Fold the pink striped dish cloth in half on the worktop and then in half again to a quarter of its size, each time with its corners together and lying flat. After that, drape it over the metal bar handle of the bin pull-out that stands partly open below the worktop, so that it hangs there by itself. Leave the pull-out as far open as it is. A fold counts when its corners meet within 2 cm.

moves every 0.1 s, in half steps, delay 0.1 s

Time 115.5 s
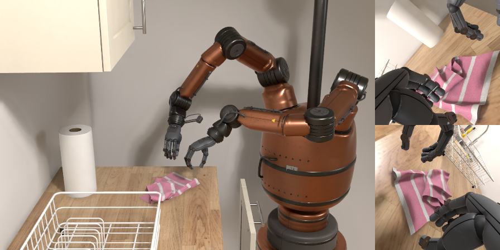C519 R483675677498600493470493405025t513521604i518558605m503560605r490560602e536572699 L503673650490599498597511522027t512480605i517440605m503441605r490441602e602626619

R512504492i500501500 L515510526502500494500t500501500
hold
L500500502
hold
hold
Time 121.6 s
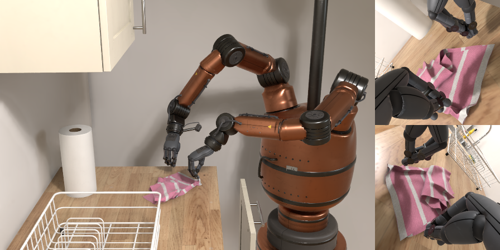C519 R481681671498600492472492404000t512535605i514542605m504537605r490538602e535579696 L503681648496600499597504523000t511455601i518461604m502458606r489461603e599629622

hold
Rt500504499i501499500 Lt503496498i499505498
Lt503493497i499506497m501506497
Lt501499499i501503499m500504498
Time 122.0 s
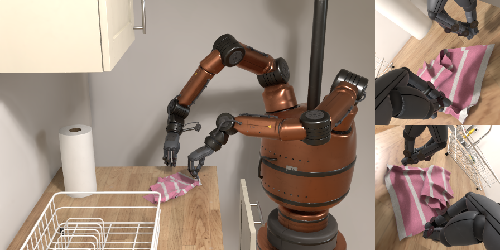C519 R481681671498600492472492404000t512533605i517541605m504541605r490542602e535579696 L503681648496600499597504523000t511455601i517461604m503457606r489459603e599629622

Lt500506501i502499500m500502499
Li502498501
Lt499504500
hold
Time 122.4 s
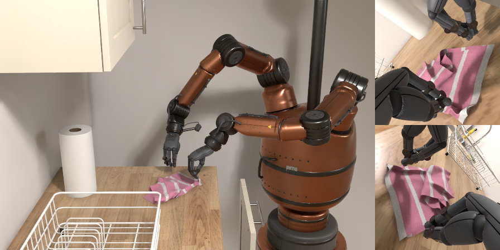C519 R481681671498600492472492404000t512535605i518543606m504541605r489542602e535579696 L503681648496600499597504523000t511456601i519461604m502458606r489458603e599629622

hold
Lt498504501i501499501
hold
Li502498501
Lt498503500
hold
Lt497504500
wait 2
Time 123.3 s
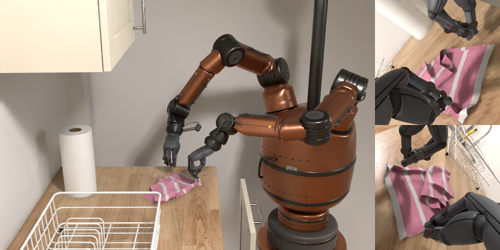C519 R481681671498600492472492404000t512535605i518543606m504542605r489542602e535579696 L503681648496600499597504523000t512459599i520461604m503459605r489458603e599629622

hold
Li502497501
hold
Lt496503501
Li501497501
hold
Li500499500
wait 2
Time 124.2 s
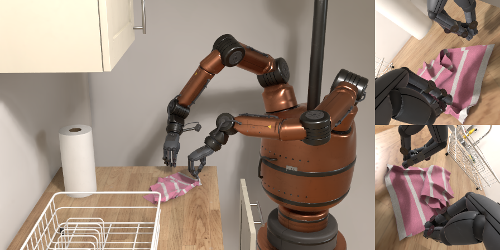C519 R481681671498600492472492404000t512535605i518543606m504542605r489542602e535579696 L503681648496600499597504523000t512459600i522458605m503459605r489458603e599629622

hold
hold
Li499501500
hold
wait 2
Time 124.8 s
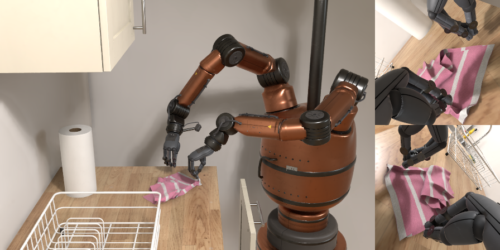C519 R481681671498600492472492404000t512535605i518543606m504542605r489542602e535579696 L503681648496600499597504523000t512460600i521458606m503459605r489458603e599629622

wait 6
Li499501499
hold
Li499501500
hold
hold
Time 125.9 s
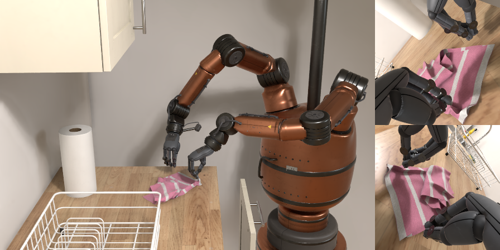C519 R481681671498600492472492404000t512535605i518543606m504542605r489542602e535579696 L503681648496600499597504523000t512459600i521458605m503459605r489458603e599629622

hold
hold
Li500502499
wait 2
Li499501500
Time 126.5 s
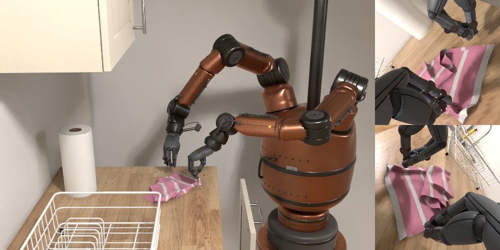C519 R481681671498600492472492404000t512535605i518543606m504542605r489542602e535579696 L503681648496600499597504523000t512460600i521459605m503459605r489458603e599629622

hold
hold
Li499502499
hold
hold
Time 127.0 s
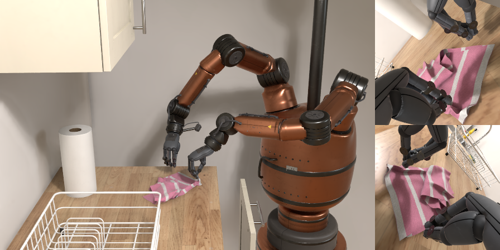C519 R481681671498600492472492404000t512535605i518543606m504542605r489542602e535579696 L503681648496600499597504523000t512460600i521458605m503459605r489458603e599629622

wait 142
Lt496502500
hold
Li500501500
hold
hold
hold
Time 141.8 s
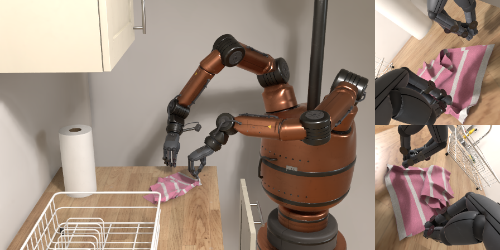C519 R481681671498600492472492404000t512535605i518543606m504542605r489542602e535579696 L503681648496600499597504523000t512460599i521458606m503460605r489458603e599629622

R504500496500502500500 L520492493500508502500r500499500
R508502492 L544484487500516506500t496506501i500499500m500497500r500496500
R512504490500504500500 L563478480500524510500t496512502i500493502m500491501r500493500e577496456
R512504488500506500500 L575474476498530512500t496514502i500492502m500490501r500493500e595494453
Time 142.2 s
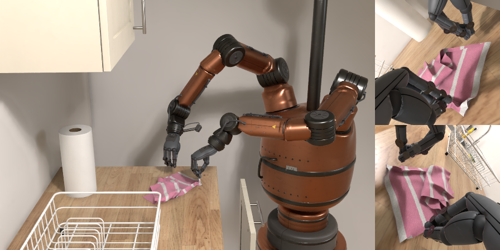C519 R481681670498600492471492405000t512535605i518543606m504542605r489542602e535579696 L507680647494600499598506517000t512460599i521458605m503460604r489457603e605628618

R512504486500508500500 L581474474498532512500t497517502i500486502m500487501r500490500e603490457
R514506486502508500500 L579476474500532512500t500508501i500493500m500494500r500493500
R516506484500506500500 L575482474502530514500t501510501i499491499m500490500r500489500
R516506482500508500500e518504484 L573488474504530516500t502502501m500496500r500496500
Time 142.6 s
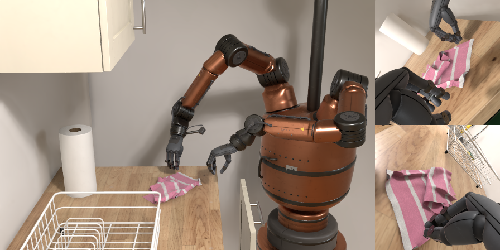C519 R484682667498600493466493406000t512535605i518543606m504542605r489542602e538578694 L523674641484599501599516494016t508477602i520450608m503447605r489447602e626626609

R519506479500508500500e521506479 L571494474504530518500t502508501i499488499m501491500r500492500
R521508477500508500500e522502481 L569498474506530518500t502503501i499493499m500497500r500497500
R521508477500508500500 L565502474506528518500t502507501i499491499m500492500r500492500e580488500
R519508479500508500500 L559502474504524518500t501502501i499498499m500498500r500498500e580544512
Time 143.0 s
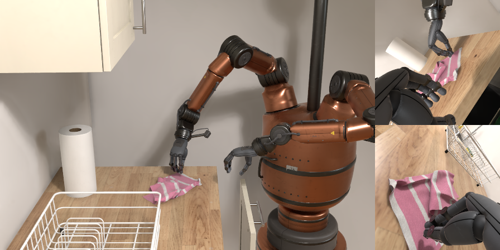C519 R488684662497600493460492409000t512535605i518543606m504542605r489542602e542579690 L538673636473596509592529473032t510483603i519439607m503439605r489439603e646620605

R518508484500506500500 L550504489507518524500t501506501i499493500m500494500r500493500e581590526
R514508488500504500500 L542506505509510530500t501503501i499497500m500497500r500497500
R508512492500502500500 L527510523511500530500t501505500i500495500m500495500r500495500
R502510496 L513510534511492528500t501502500i500498499
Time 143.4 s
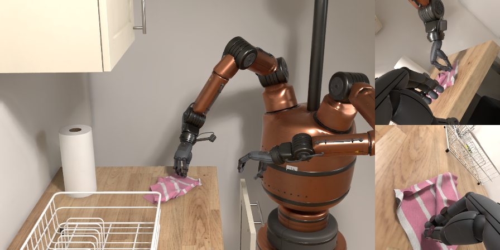C519 R491686658497600493456492410000t512535605i518543606m504542605r489542602e545580687 L549673633457589518581546464043t512488604i518433606m503433605r489433603e664635610

R500508500 L503512538509488524500t501503500i500497500m500497500r500497500
R500506502 L497510536506486518500i500498500
R500504500t501513496i499493498m500494499r500496500 L497510540504488514500e511532520
R500506500t502520492i499488495m500492497 L497510542504488510500e516596562
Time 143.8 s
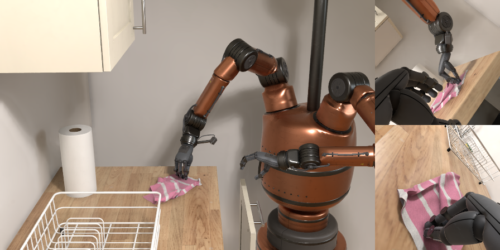C519 R492688658497600493456492411000t512535605i518543606m504542605r489542602e545581687 L550675640442579520574561473049t513491604i518430606m503430605r489430603e670645616

Rt503523490i498487494m501492496 L493510542502484506500
Rm501494497 L487510540500480502500e497616596
R500506500m501494497 L485510540500478500500e488594590
Rt502515493i495493496 L485510540500478500500e486558560
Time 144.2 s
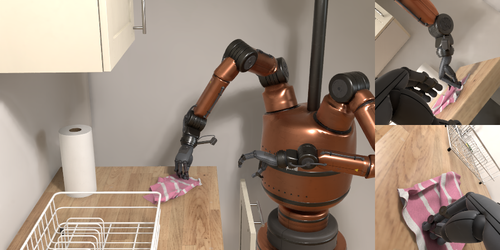C519 R492688658497600493456492411000t513543603i521538604m504538604r489538602e545582686 L549677649435575516573567483050t513492604i518429606m503429605r489429603e672667632

Rt502513494i496493497 L487510540498482500500e487524522
R500504502i497492497 L493504528498488500500e492506502
L496500510e496500500
hold
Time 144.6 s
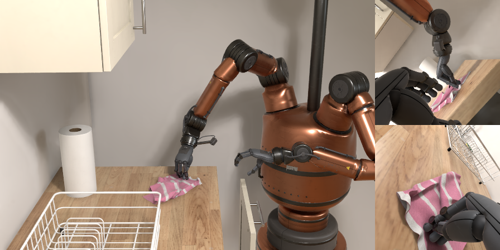C519 R492688658497600493456492411000t511548601i519538604m504533602r489538602e545582686 L546679657434575506574567493050t513492604i518429606m503429605r489429603e669675640

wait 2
L500500500
L500500502
L500498506500504500500
L498494518500508502500
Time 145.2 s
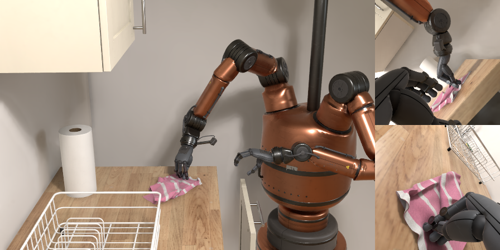C519 R491688658497600493456492411000t511548601i520538604m504533602r489538602e545582686 L546679657434575505574567494050t513492604i518429606m503429605r489429603e669675640

L499492530502514506500e496494490
L499488544502522508500e496492486
L501482554502526510500e491486478
L504476562506528514500e489480472
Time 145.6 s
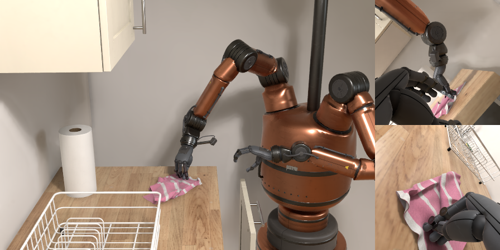C519 R491688658497600493456492411000t511548601i520538604m504533602r489538602e545582686 L546678662432573511572569489050t513492604i518429606m503429605r489429603e669674638

L508472566508530516500e487476466
L510468564510530516500e485472464
L512464560512528518500e481468462
L511462552515524520500e479464459
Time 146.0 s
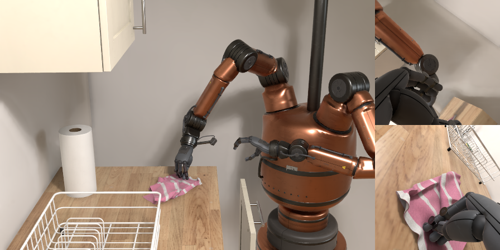C519 R491688658497600493456492411000t511548601i520538604m504533602r489538602e545582686 L547672677429565529561576478050t513492604i518429606m503429605r489429603e666669631

L511462542516516518500e475462457
L505464526516508514500e473460457
L498470514516502510500e469456459
L494480502514494506500e467454461
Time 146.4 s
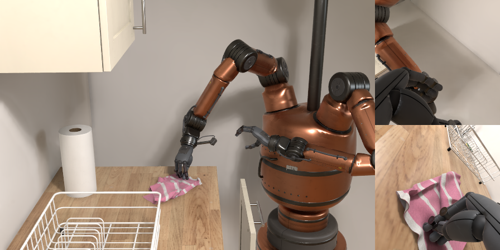C519 R491688658497600493456492411000t511548601i520538604m504533602r489538602e545582686 L549663688427550547546587480050t513492604i518429606m503429605r489429603e661661623

L488490488512486500500e467452463
L481504476506480496500e467456469
L479516469502476490500e467458473
L479528463496474484500e469458475
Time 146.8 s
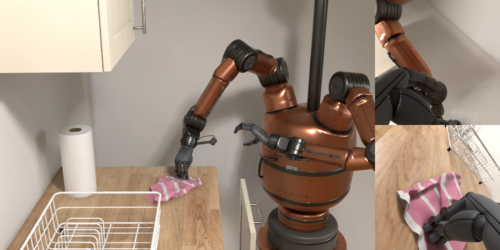C519 R491688658497600493456492411000t511548601i520538604m504533602r489538602e545582686 L547660685423545544546588491050t513492604i518429606m503429605r489429603e654651615

L483536458491474480500e469458479
L487540456487474478500e471458481
L491542456485476478500e474462485
L497542460483478478500e476466487
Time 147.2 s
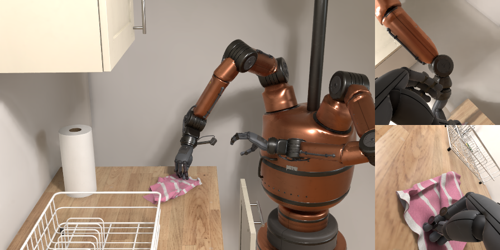C519 R491688658497600493456492411000t511548601i520538604m504533602r489538602e545582686 L543668676423558526559581497050t513492604i518429606m503429605r489429603e647643611

L501536464483480478500e478472491
L503530470486484482500
L503524476488490486500
L502516484492494490500
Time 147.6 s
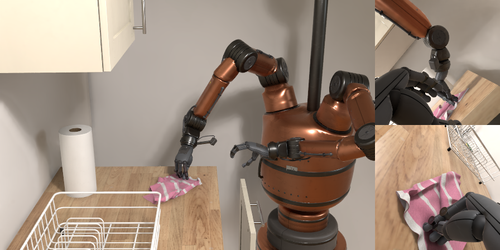C519 R491688658497600493456492411000t511548601i520538604m504533602r489538602e545582686 L543676668429570510570571497050t513492604i518429606m503429605r489429603e643637609

hold
L500502498
hold
hold
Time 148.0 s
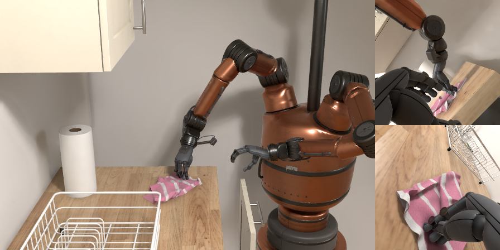C519 R491688658497600493456492411000t511548601i520538604m504533602r489538602e545582686 L543679665433574503574567497050t513492604i518429606m503429605r489429603e641634608

L500498500
R506504508 L500500502
R519504520 L500506502500498500500
R531504531 L500510504
R537504537 L498510506
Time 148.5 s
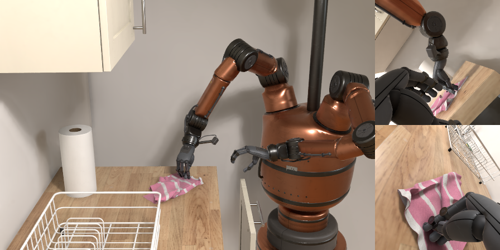C519 R494688660497600492456492411000t511548601i520538604m504534602r489538602e545581686 L543680665433574503574567497050t513492604i518429606m503429605r489429603e641635608

R537504539e518494492 L498510506500498500500
R537502541502500500500 L498512506
R537502541 L500512506500498498500
R537502539 L500512506
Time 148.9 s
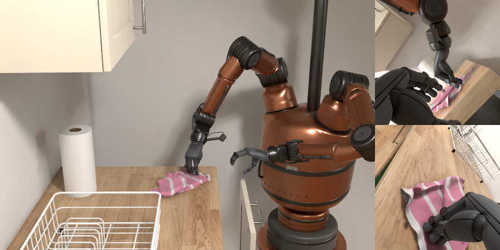C519 R501688667497600493456492411000t511548601i520538604m504534602r489538602e548579685 L543682666433574502574567498050t513492604i518429606m503429605r489429603e640638609

R537502539 L498512506500498500500
R537502539e510500494 L498512504
R537502539 L500510504
R533502535 L500510504500498500500
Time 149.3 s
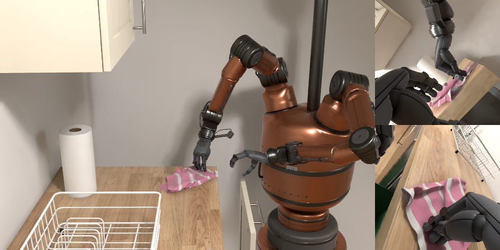C519 R510688676497600493456492411000t511548601i520538604m504534602r489538602e550578685 L543685668433574501574567499050t513492604i518429606m503429605r489429603e639641610

R525502525 L500508504
R512502514
hold
hold
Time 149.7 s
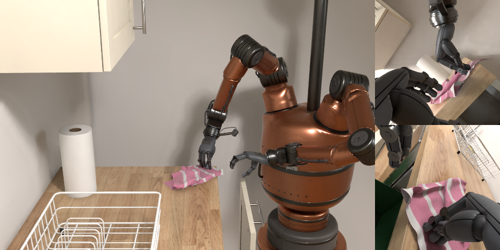C519 R514688680497600493456492411000t511548601i520538604m504534602r489538602e551578685 L543687668433574501574567499050t513492604i518429606m503429605r489429603e639642611

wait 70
R510500504
R516496508
R512478508496496502500t503504498i497495498m500502501r500502500
R502460510490492504500t502494502i497501500m500507502r500505500e498476516 Li500499500m500499500r500499500
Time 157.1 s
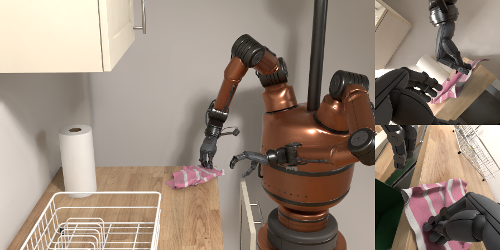C519 R515688681497600493456492411000t511548601i520538604m504534602r489538602e551577685 L543687668433574501574567499050t513492604i518429606m503429605r489429603e639642611

R497460524482488506500t501480503i499512501m499516503r500514500e477490521 L498502502
R493472538474486509500t501486503i499506500m499511503r500506500 L494504502500500502500t500501500m500499500r500499500
R489482544472484509500t501476503i501515500m499523505r500514500 L492504502
R489486546470484509500t500482504i501510502m498515506r500503500 L494504502500500502500t500502500i500499500m500499500r500498500
